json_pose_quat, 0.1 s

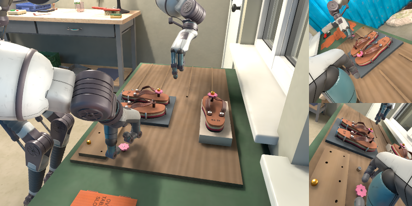R 667 -386 22, 0 1 -100, 30 95 0, 25, tips 24 27 133, 25 89 135, 8 54 92. L 752 67 101, 1 -1 -100, 13 99 -1, 47, tips 21 -12 154, 21 -104 155, 9 -54 93. Base. Camera 880 -910 464, -21 86 -47, 97 23 0
{"right": {"position": [0.667, -0.386, 0.022], "rotation": [0.003, -0.154, -0.988, -0.003], "gripper": 0.025, "thumb": [0.024, 0.027, 0.133], "index": [0.025, 0.089, 0.135], "middle": [0.008, 0.054, 0.092]}, "left": {"position": [0.752, 0.067, 0.101], "rotation": [0.004, 0.064, 0.998, -0.004], "gripper": 0.047, "thumb": [0.021, -0.012, 0.154], "index": [0.021, -0.104, 0.155], "middle": [0.009, -0.054, 0.093]}, "base": [0.000, 0.000, 0.000]}

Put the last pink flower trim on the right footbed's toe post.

{"right": {"gripper": 0.018, "thumb": [0.024, 0.031, 0.133], "index": [0.026, 0.085, 0.135]}, "left": {"gripper": 0.048, "thumb": [0.021, -0.011, 0.154], "index": [0.022, -0.104, 0.155]}}
